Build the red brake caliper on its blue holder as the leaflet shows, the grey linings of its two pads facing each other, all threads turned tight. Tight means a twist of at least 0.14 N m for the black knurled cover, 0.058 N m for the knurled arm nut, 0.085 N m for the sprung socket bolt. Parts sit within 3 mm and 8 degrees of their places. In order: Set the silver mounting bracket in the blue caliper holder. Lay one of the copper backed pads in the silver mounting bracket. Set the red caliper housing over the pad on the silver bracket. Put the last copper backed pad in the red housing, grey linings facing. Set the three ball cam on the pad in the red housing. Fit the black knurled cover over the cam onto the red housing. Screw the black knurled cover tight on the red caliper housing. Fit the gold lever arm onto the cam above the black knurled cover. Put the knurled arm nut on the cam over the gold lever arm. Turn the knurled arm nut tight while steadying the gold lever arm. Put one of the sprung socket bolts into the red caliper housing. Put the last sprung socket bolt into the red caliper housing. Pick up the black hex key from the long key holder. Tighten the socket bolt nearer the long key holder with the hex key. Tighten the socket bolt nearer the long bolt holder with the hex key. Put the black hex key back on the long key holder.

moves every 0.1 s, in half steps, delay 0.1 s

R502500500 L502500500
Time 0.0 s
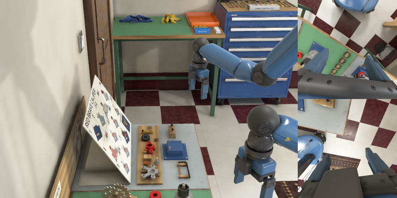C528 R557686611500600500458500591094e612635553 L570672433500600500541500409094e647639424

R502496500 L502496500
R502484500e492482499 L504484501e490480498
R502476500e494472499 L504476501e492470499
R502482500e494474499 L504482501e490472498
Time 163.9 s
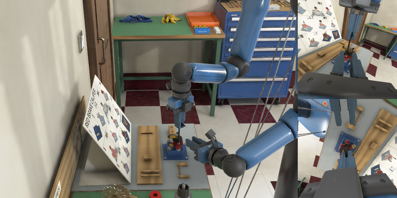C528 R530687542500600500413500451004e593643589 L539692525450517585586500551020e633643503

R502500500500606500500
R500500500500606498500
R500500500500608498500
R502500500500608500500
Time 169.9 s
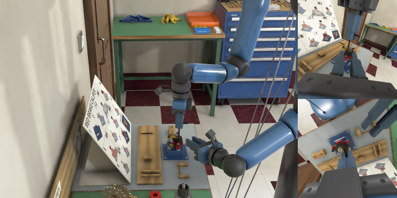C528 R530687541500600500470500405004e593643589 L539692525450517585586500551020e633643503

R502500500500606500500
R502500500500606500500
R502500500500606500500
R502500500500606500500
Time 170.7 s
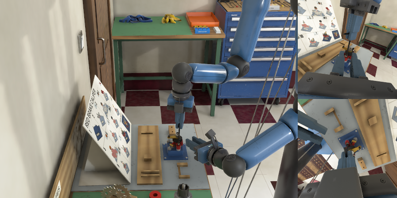C528 R531687541500600500407500536004e593643589 L539692525450517585586500551020e633643503

R500500500500606500500
R500500500500606500500
R500500500500606500500
R500500500500608500500
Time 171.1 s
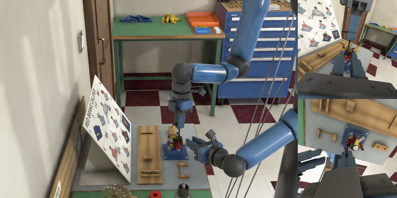C528 R531687541500600500462500592004e593643589 L539692525450517585586500551020e633643503

R500500500500606500500
R500500500500606500500
R500500500500606500500
R500500500500606500500
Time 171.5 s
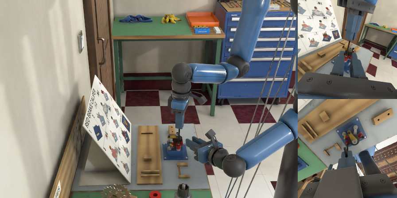C528 R530687541500600500532500595004e593643589 L539692525450517585586500551020e633643503

R500500500500606500500
R500500500500608500500
R500500500500608500500
R500500500500606500500
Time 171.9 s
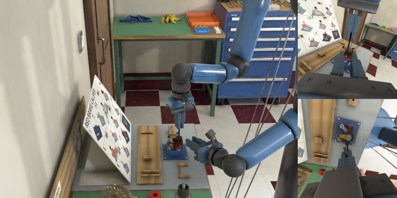C528 R530687541500600500595500532004e593643589 L539692525450517585586500551020e633643503

R500500500500606500500
R500500500500606500500
R500500500500600500500
R500500500500562500500
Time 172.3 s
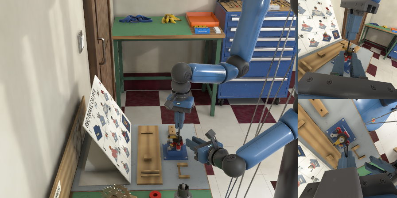C528 R530687541500600500589500454004e593643589 L539692525450517585586500551020e633643503

hold
hold
hold
R500500500500490500500
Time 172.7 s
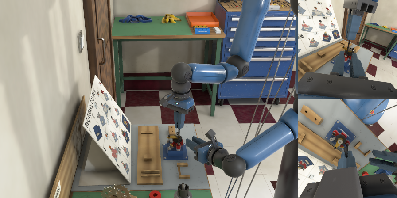C528 R530687541500600500579500439004e593643589 L539692525450517585586500551020e633643503

R500498500500480500500
R500492500500486500500
R500488500500488500500
R500490500500454500500
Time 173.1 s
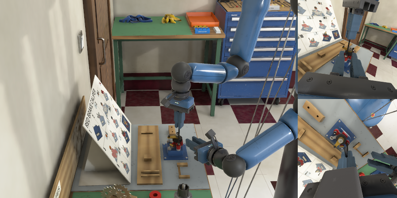C528 R530686541500600500585500447004e593643589 L539692525450517585586500551020e633643503

R500496500500416500500
R500500498500400500500
R502500498500398500500
R502500500500396500500
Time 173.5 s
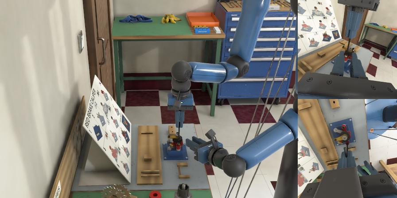C528 R530686541500600500600500507004e593642588 L539692525450517585586500551020e633643503

R500500500500396500500
R500500500500396500500
R502498500500394500500
R502498500500396500500
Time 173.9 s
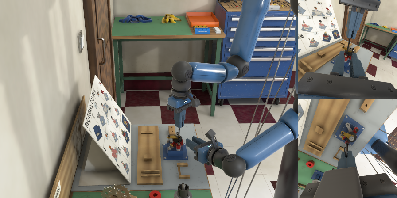C528 R530686541500600500565500576004e593643589 L539692525450517585586500551020e633643503

R500500500500396500500
R500500502500396500500
R500500502500396498500
R502500500500394500500
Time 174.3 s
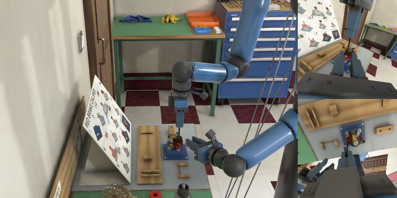C528 R531686541500600500490500600004e593643589 L539692525450517585586500551020e633643503

R500500500500394500500
R500498500500396500500
R500498502500396500500
R500500502500396500500
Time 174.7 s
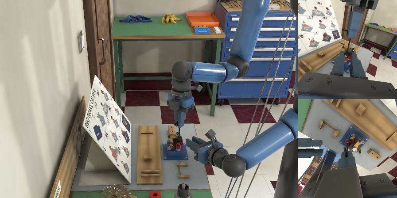C528 R531685541500600500422500562004e593643589 L539692525450517585586500551020e633643503

R500500500500396500500
R500500500500396502500
R500500500500396502500
R500498500500396500500
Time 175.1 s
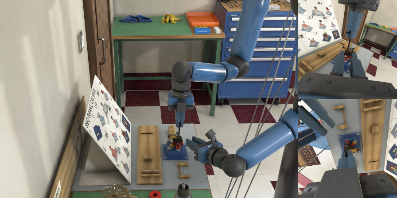C528 R530686542500600500401500487004e593643589 L539692525450517585586500551020e633643503

R500498500502394500500
R500500500500394500500
R500500500500396500500
R498500500500396500500
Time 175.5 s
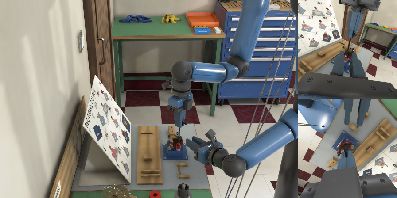C528 R530686542500600500441500419004e593643589 L539692525450517585586500551020e633643503

R498500500500402500500
R500502500500440500500
R500504500
R502508500
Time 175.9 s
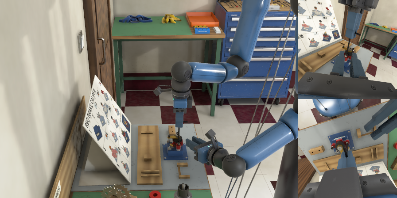C528 R530686542500600500493500400004e593643589 L539692525450517585586500551020e633643503

R502508500500506500500
R500504500500544500500
R500500500500586500500
R500500500500604500500
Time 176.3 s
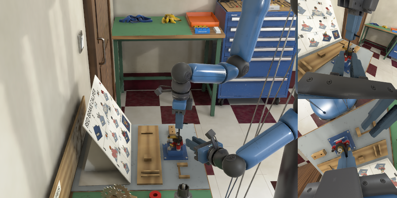C528 R530687542500600500470500405004e593643589 L539692525450517585586500551020e633643503

R500500500500606500500
R500500500500606500500
R502500500500606500500
R502500500500606500500
